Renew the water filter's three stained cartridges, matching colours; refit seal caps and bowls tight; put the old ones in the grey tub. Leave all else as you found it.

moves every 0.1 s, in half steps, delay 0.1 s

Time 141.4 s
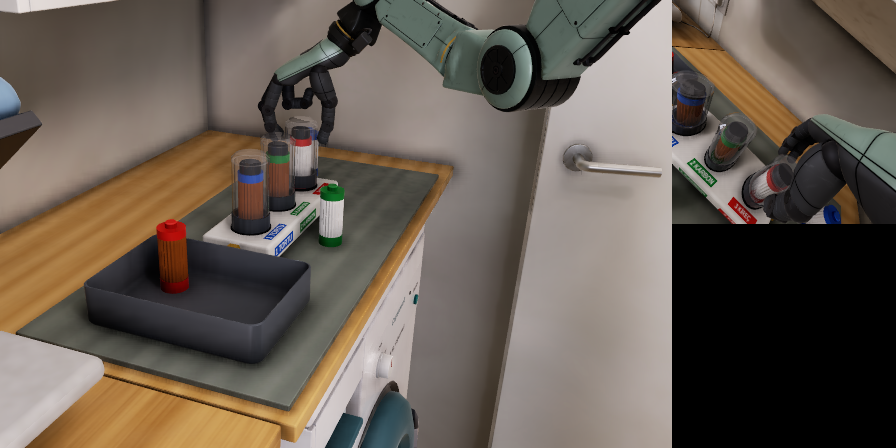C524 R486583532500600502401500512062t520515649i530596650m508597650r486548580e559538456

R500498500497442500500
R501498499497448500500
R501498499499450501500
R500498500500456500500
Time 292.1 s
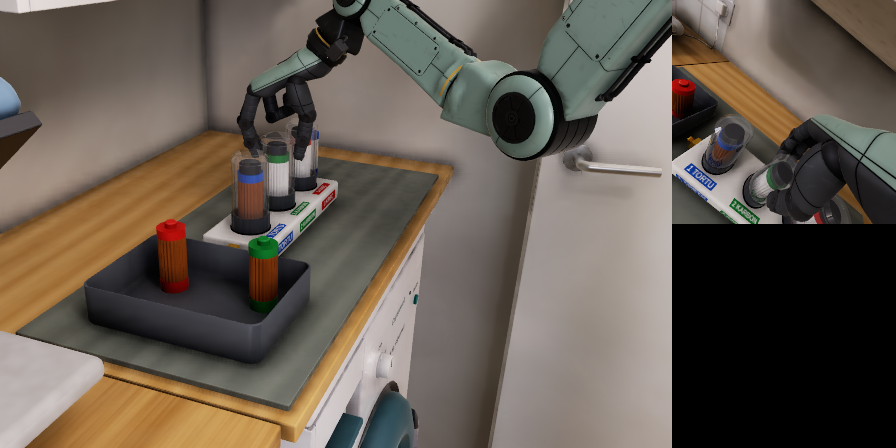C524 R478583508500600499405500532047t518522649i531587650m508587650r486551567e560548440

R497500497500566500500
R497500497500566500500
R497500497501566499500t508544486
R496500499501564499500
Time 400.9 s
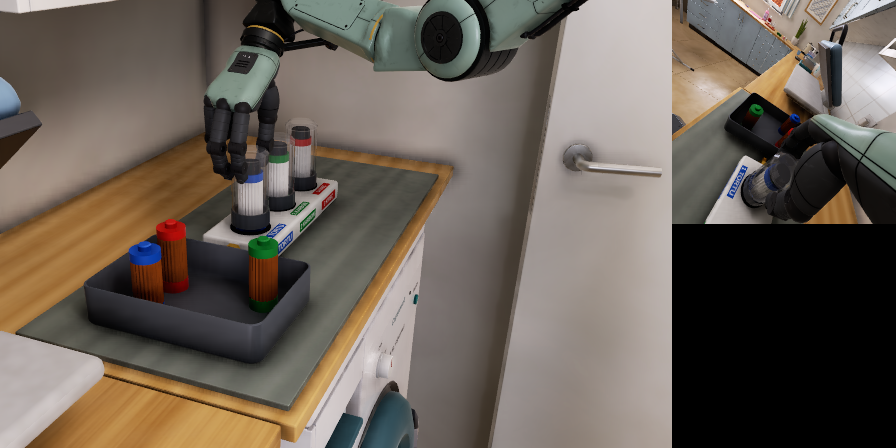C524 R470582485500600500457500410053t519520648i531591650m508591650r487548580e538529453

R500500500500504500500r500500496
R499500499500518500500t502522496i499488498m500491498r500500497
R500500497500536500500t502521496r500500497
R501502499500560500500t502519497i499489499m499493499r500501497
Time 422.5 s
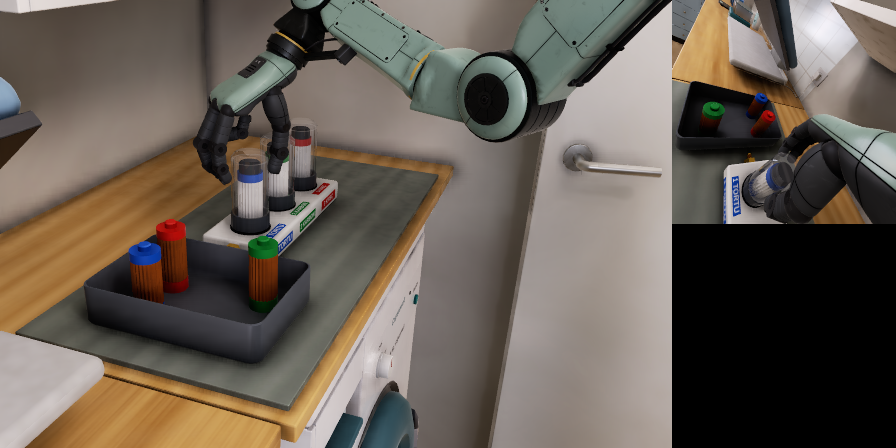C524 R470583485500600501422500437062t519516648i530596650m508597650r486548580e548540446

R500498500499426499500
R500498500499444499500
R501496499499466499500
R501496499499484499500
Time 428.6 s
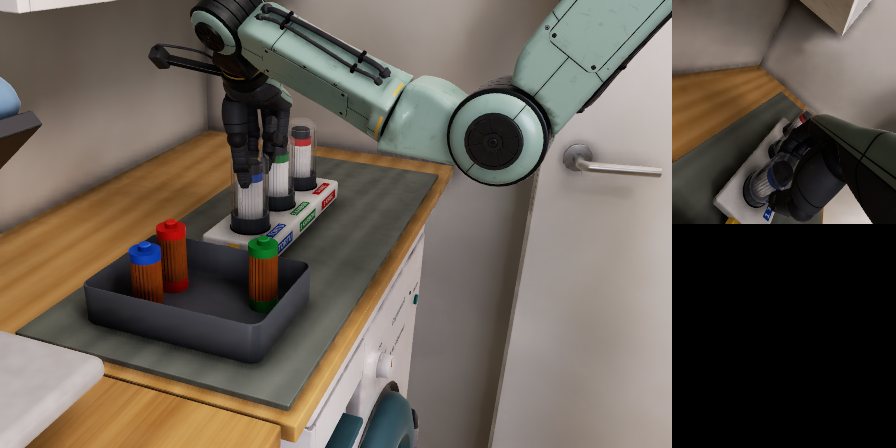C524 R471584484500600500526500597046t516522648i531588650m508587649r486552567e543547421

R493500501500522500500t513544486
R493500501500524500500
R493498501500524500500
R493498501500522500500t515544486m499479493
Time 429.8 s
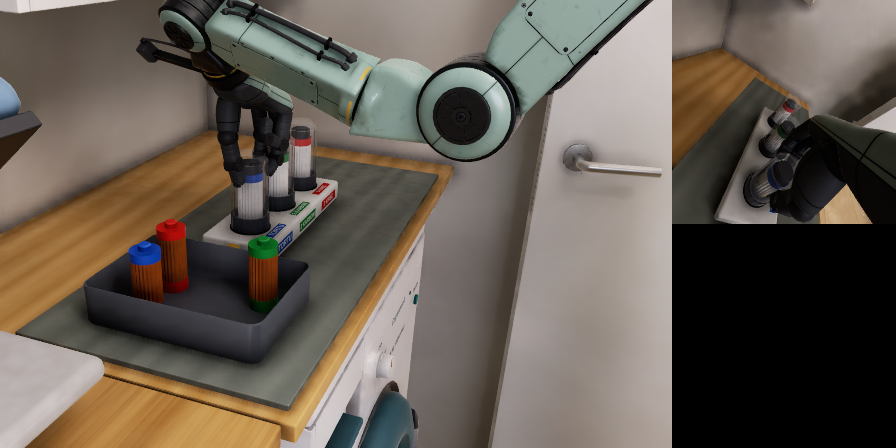C524 R470584484500600500552500586046t514523648i532588650m508588650r486552567e536542423

hold
R500500500500500500500
Rt521544485
hold
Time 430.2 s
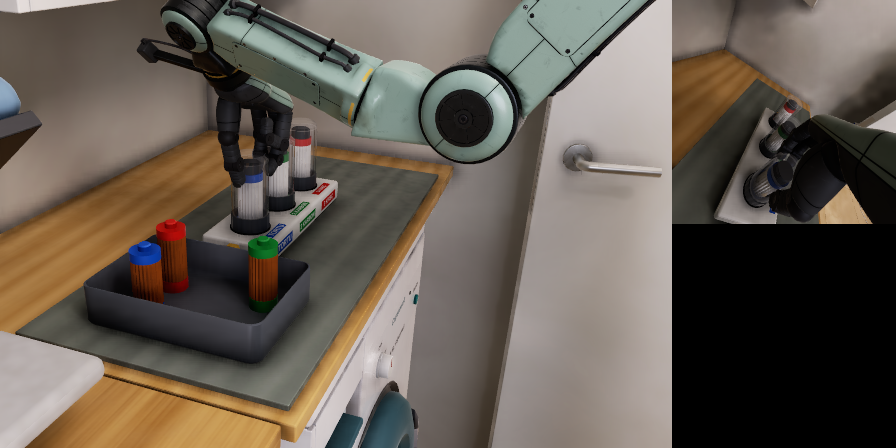C524 R471584484500600500549500587046t516523648i531588650m508588650r486552567e537543422

hold
R500500500500500500500
hold
hold
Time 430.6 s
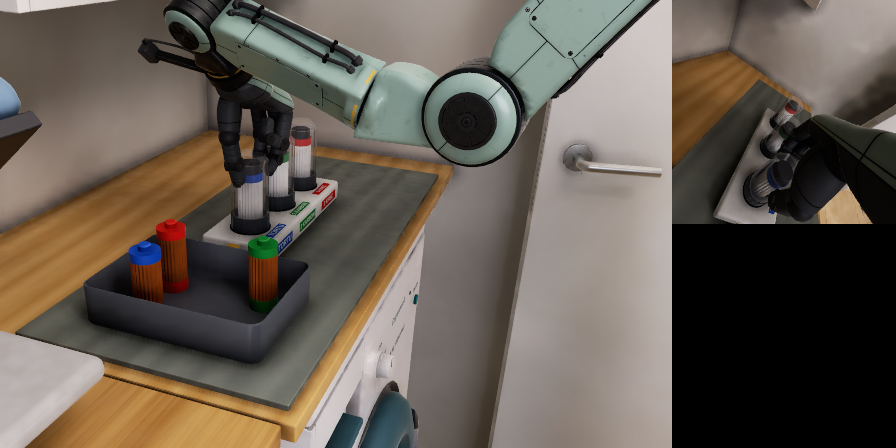C524 R471584484500600500547500588046t517522648i531588650m508587650r486552567e538543422

hold
Rt516539488i497480495m499482494
R497500500500510500500t508517498i499492499m500492498
R496500501500514500500t500499500i500501500m501500500
R496500501500512500500m500501500
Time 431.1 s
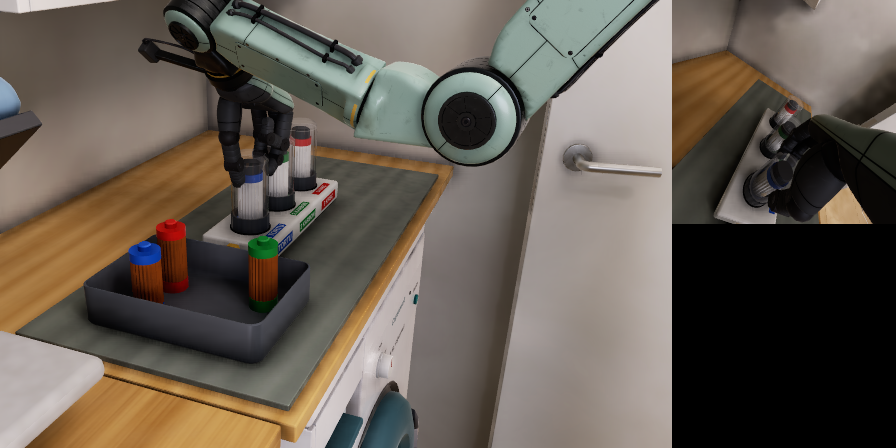C524 R471584484499600500549500587048t516522649i531589650m508588650r486552567e538543422

Rt502500500
Rt503500500i500501500m499500500
Rt502499500i500502500m500501500
Rt502495500i500506500m500505500r500499502
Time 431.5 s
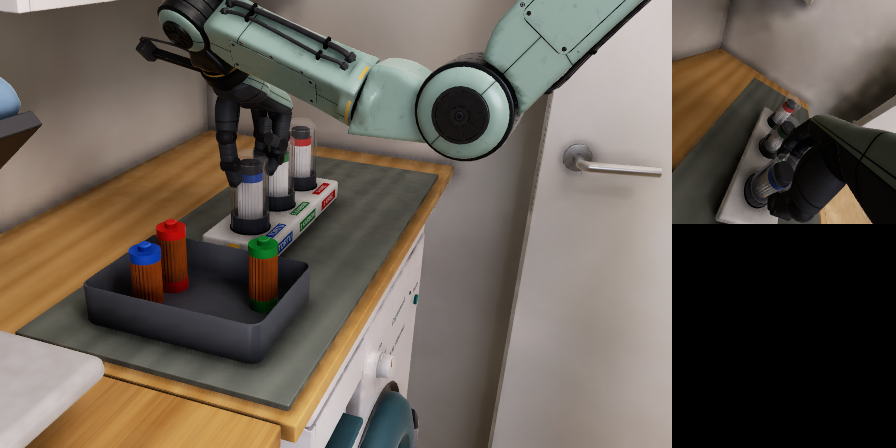C524 R470584485499600500553500585052t516519648i531591650m508590650r486552567e536542423

Rt503492500i500509500m500509500r500497507
Ri500509500m500510499r500497508
Rt501497500i500505500m500505500r500498508
Ri500501500r500499505
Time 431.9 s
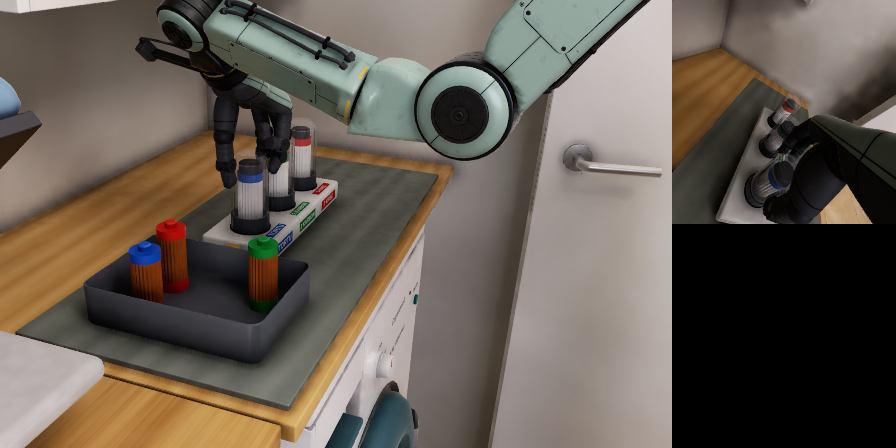C524 R470584484499600500553500585070t519512648i531601650m508601650r486549576e536542423

Ri500499500r500500503
Rt500501500m500499500r500500502
hold
R500498500
hold
R500494500500496500500
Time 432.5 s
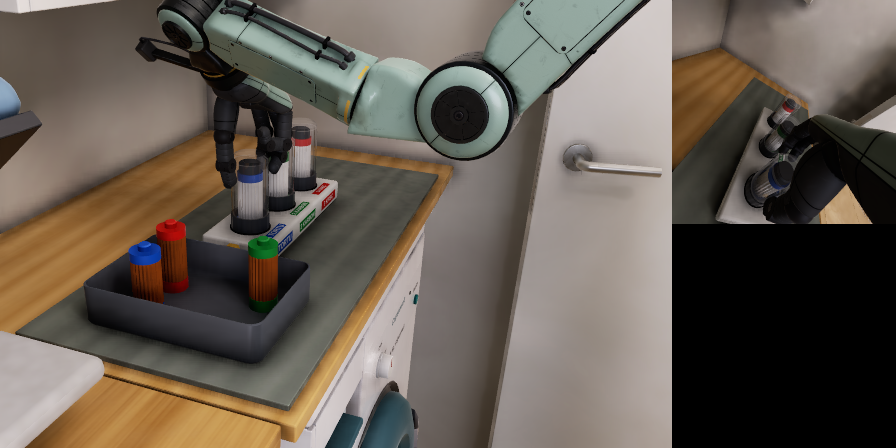C524 R470584484499600500553500585068t519512648i531600650m508600650r486548580e536542423

R500488500500488500500
R500478500500478500500
R500466500500470500500
R501458501500466500500
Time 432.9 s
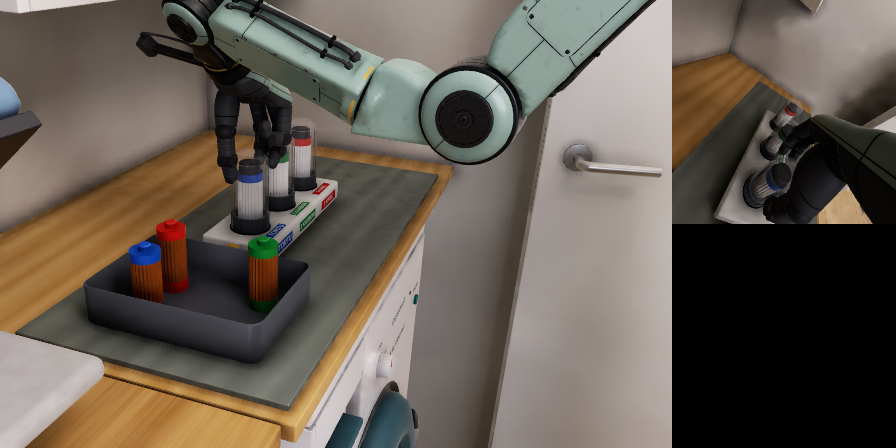C524 R470581484499600500545500589068t519512648i531600650m508600650r486548580e538543422

R503456500500466500500
R514450495500466500500
R534444489500464500500
R555456482500464500500
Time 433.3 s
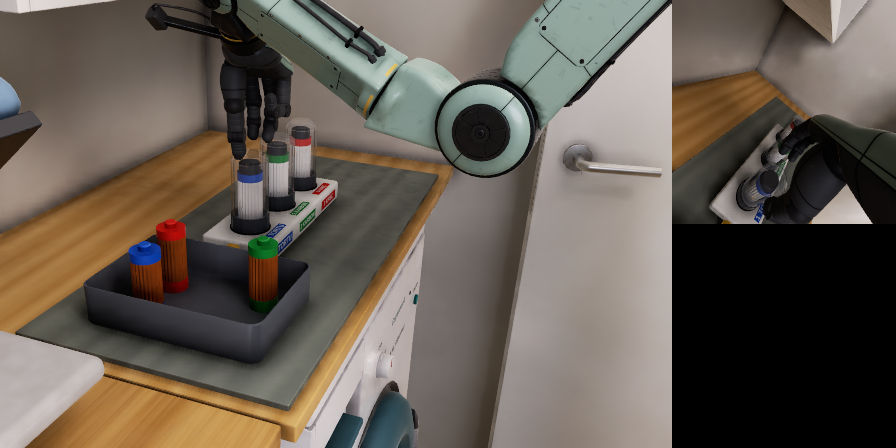C524 R471571484500600500520500598068t519512648i531600650m508600650r486548580e542547421

R570474477500466500500
R575486474500466500500
R577488476499464499500
R572490477499466499500
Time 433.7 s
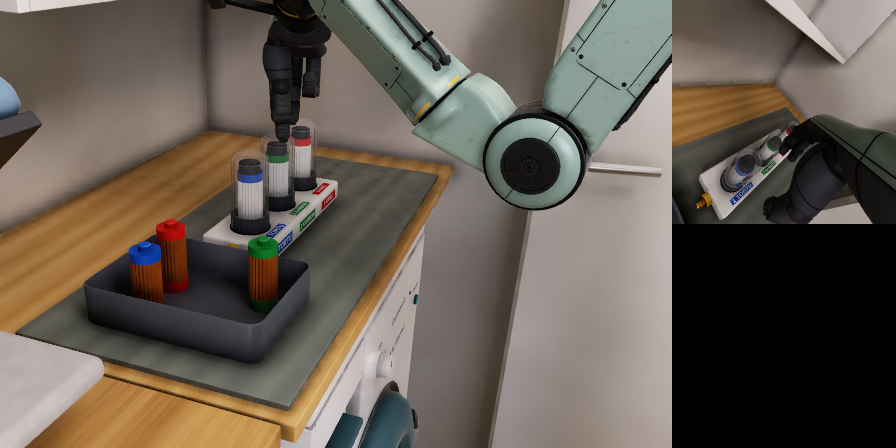C524 R487563479499600501489499599068t519512648i531600650m508600650r486548580e560555416

R564492480499472499500
R548494484499478499500
R531496489499486499500
R514498495500494500500
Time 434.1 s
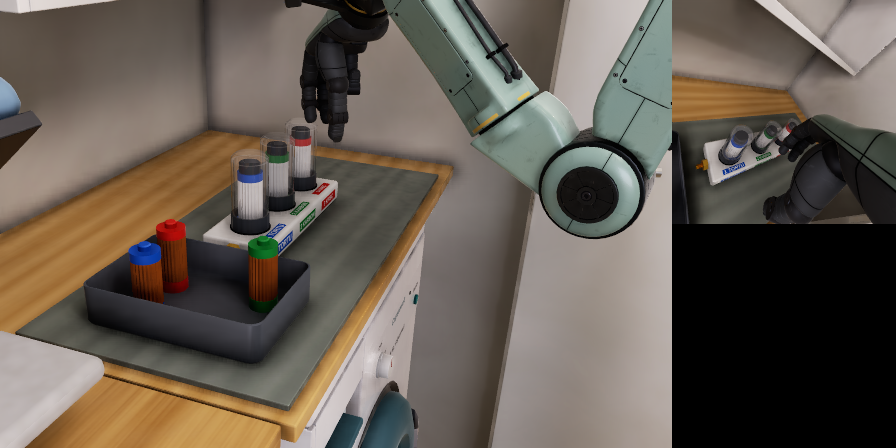C524 R499561475499600500471500596068t519512648i531600650m508600650r486548580e570558413

R503500500500498500500
hold
R500500500
hold
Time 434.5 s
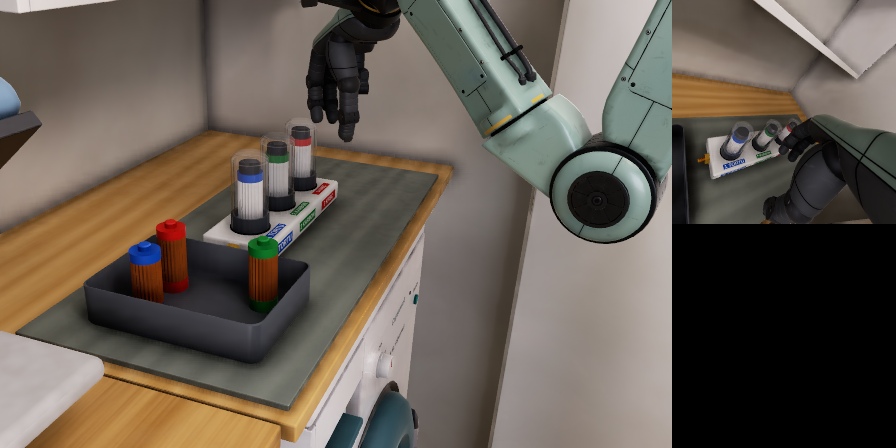C524 R501561474499600500468500595068t519512648i531600650m508600650r486548580e571559412

hold
hold
hold
hold
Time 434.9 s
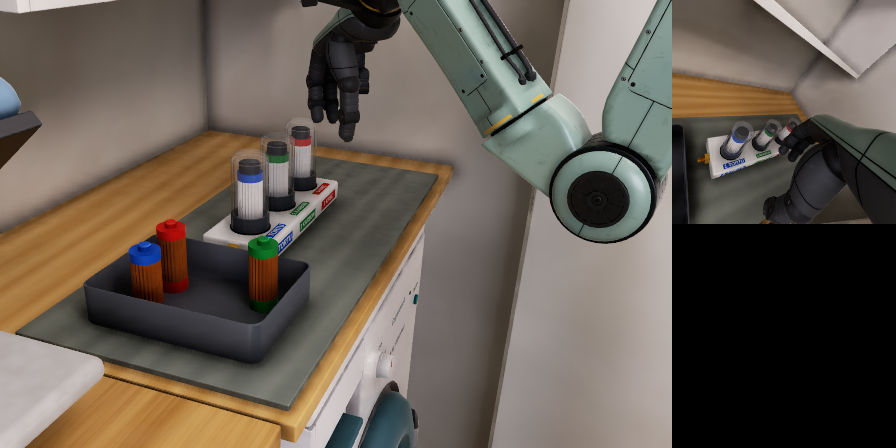C524 R501561474499600500468500595068t519512648i531600650m508600650r486548580e571559412

hold
hold
hold
hold
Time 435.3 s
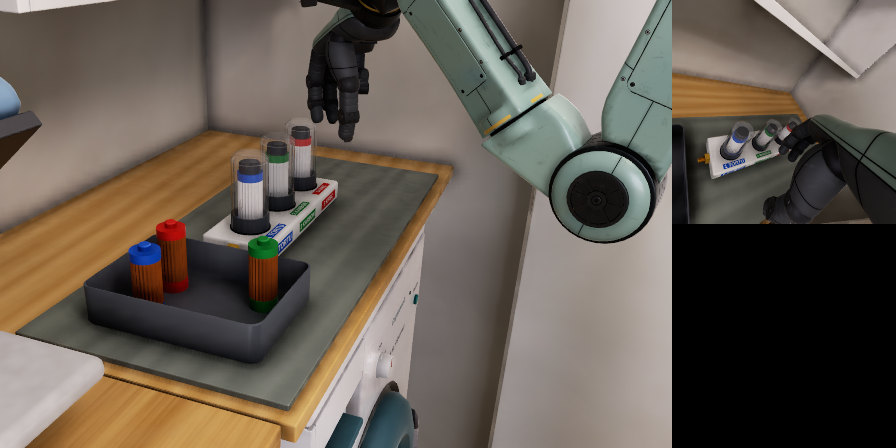C524 R501561474499600500468500595068t519512648i531600650m508600650r486548580e571559412

done
